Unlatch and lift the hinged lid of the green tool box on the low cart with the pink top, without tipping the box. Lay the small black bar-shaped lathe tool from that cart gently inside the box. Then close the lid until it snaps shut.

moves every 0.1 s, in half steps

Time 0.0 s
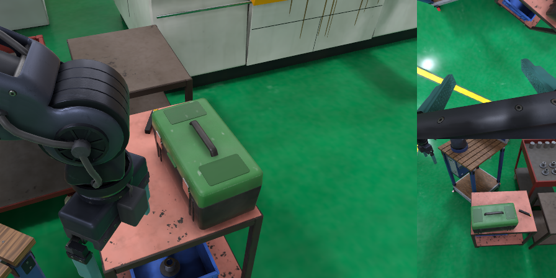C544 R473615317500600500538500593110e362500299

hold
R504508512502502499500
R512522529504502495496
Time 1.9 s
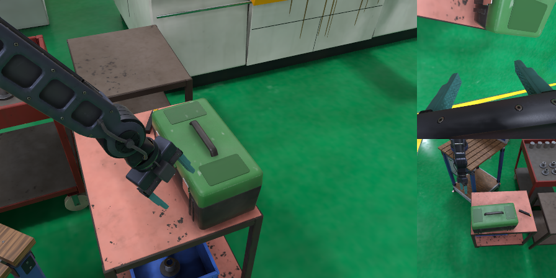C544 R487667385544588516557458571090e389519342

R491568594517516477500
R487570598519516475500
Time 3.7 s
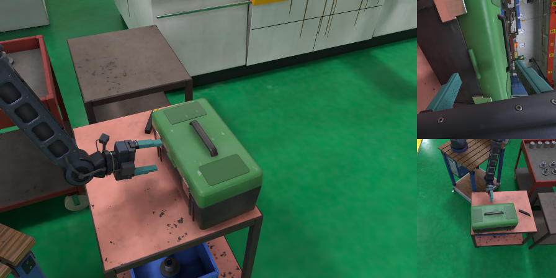C544 R468698440587524543521403511090e363571411

R509504506502500496500e497518510
R520510510506500491500
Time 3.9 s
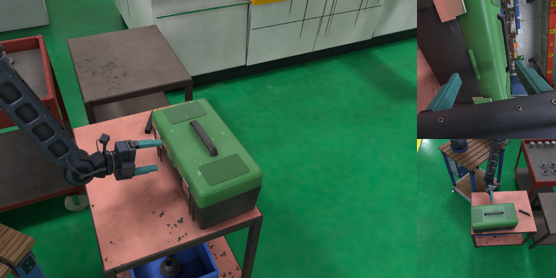C544 R468698440587523543520403510090e363571411

R533520517508500487500
R544524522508500484500
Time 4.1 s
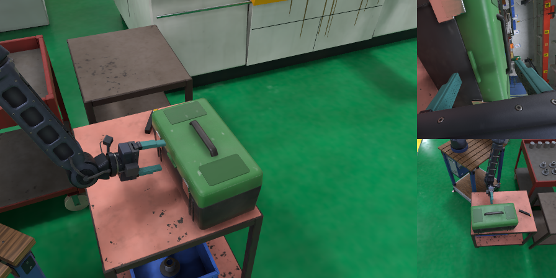C544 R470700441588519544518402508090e364575413

R547524522
R542518519
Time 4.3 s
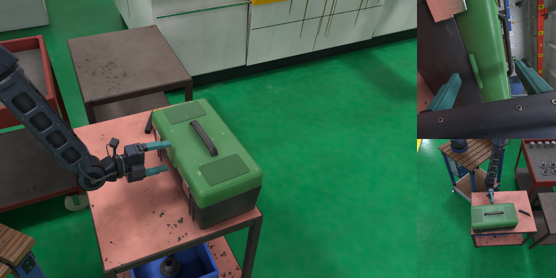C544 R475702444589514544513401506090e366581415

R530510513
R517502509e505512504
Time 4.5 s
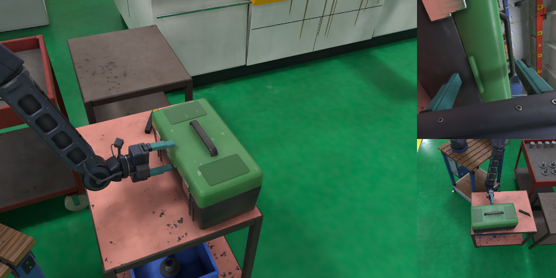C544 R478703445589514544513401506090e368583415

R508484504
R501464502
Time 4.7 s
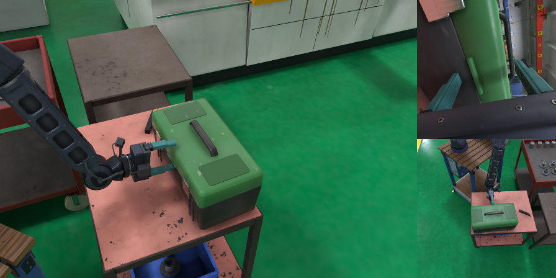C544 R478702445589514544513401506090e368583416

R501438502498500504500
R504422502496500508500e488414464
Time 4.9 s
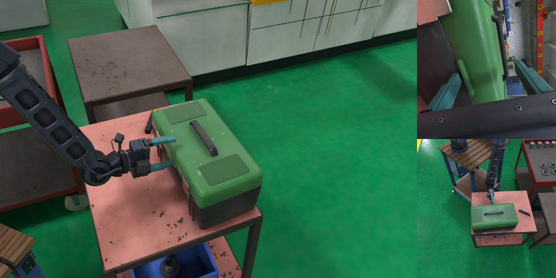C544 R478697445589515544514401507090e367579414

R515416506490500520500e494392446
R524420512484500532500e502380433
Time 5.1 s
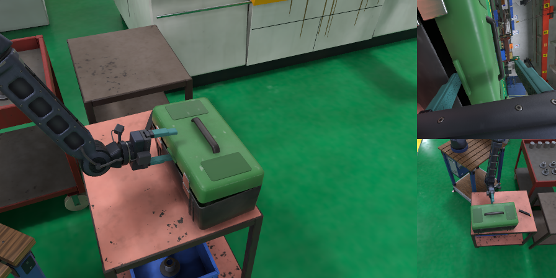C544 R479692446588519544517402508090e367571410

R531430514480500543500e513380422
R535436516480500546500
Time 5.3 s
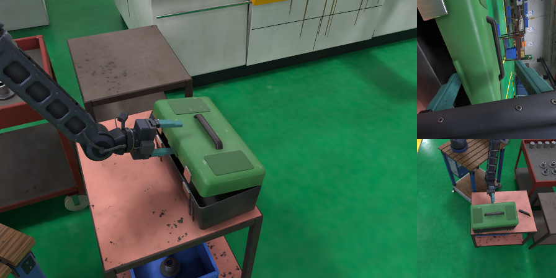C544 R482685447584535541531406515090e367561404

R537442519477500545500
R540446520477500545500
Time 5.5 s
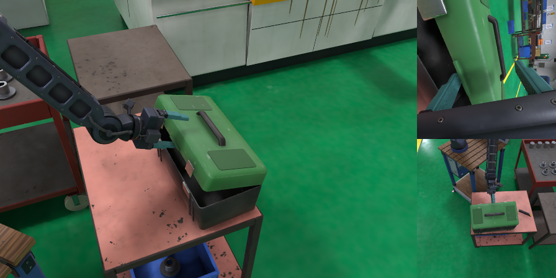C544 R485680448579548539543412521090e369553398

R540450520477500545500
R541454521480500546500
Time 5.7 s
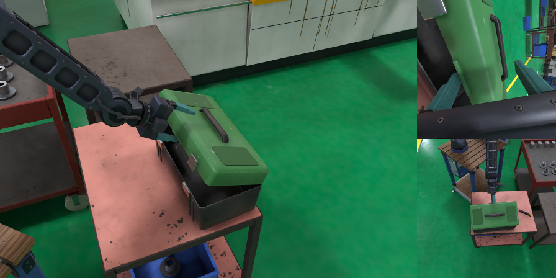C544 R488676450572561535554420527090e371548393

R541460521480500546500
R543464523480500546500
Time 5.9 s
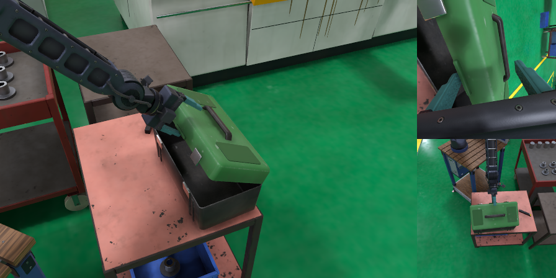C544 R491673452563571531564430531090e374545390

R543468520477500545500
R543472520477500545500
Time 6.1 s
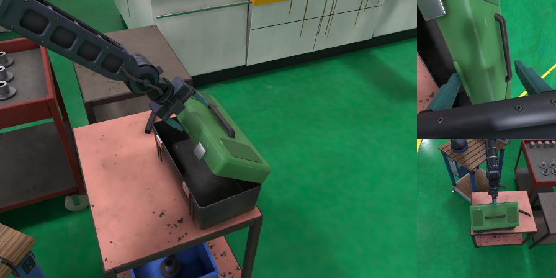C544 R495670453553581526573441535090e377545388

R543476520477500545500
R543480520480500546500
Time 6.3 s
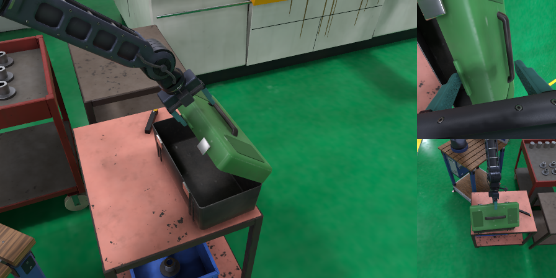C544 R498668455542589520580454539090e382548388

R541484521480500546500
R540490520480500546500
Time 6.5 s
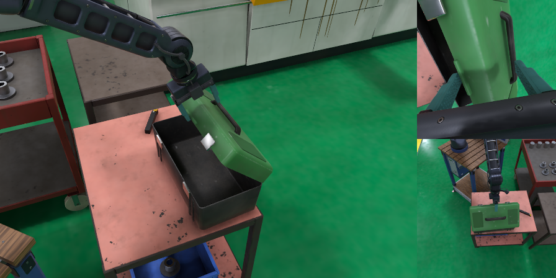C544 R501666456529595514585468541090e388552388

R537494519478500544500
R535500516480500543497
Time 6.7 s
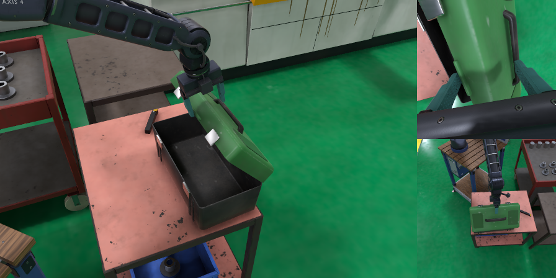C544 R503666458520598510588478543090e396558389

R531504514482500536500
R534508515486500528500
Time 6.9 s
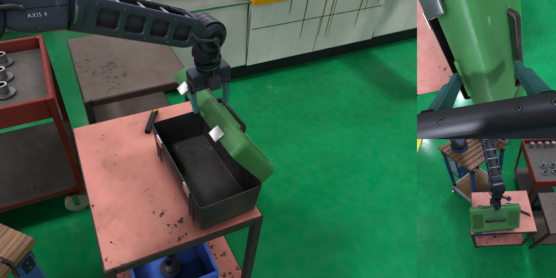C544 R506665459506600503590494544088e403566389

R540506520494500512494
R551502524504500495486
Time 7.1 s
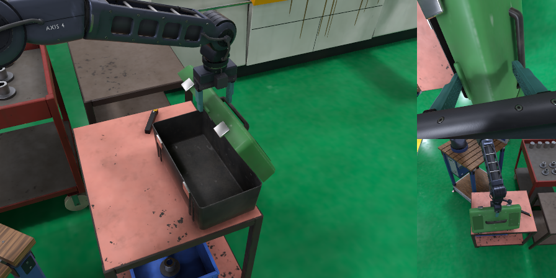C544 R510666461502600501590498544074e409574390

R560496530508500481500
R569496535513500475495
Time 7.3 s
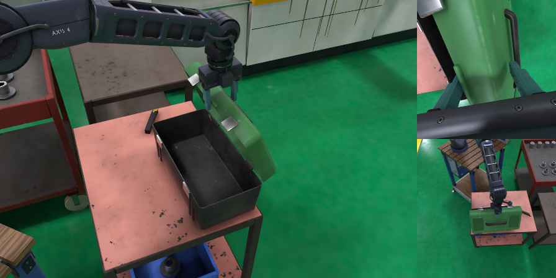C544 R515665463508600503590492544068e411577390

R577504539514500469500
R583516540517500467497
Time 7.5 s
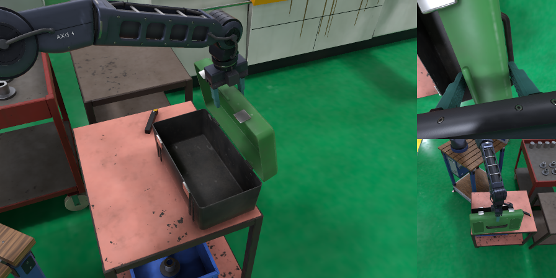C544 R521666466516598508588482543065e412579390

R588520543517500467500
R592520545516500468500
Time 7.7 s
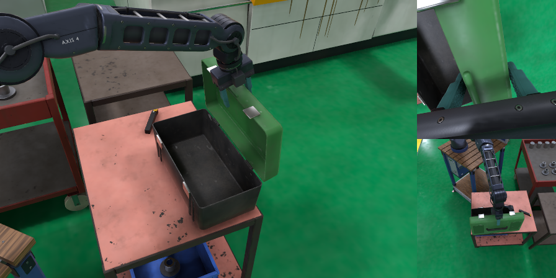C544 R526667469523597511587474542066e413583391

R588524543514500472500
R579524538512500476500
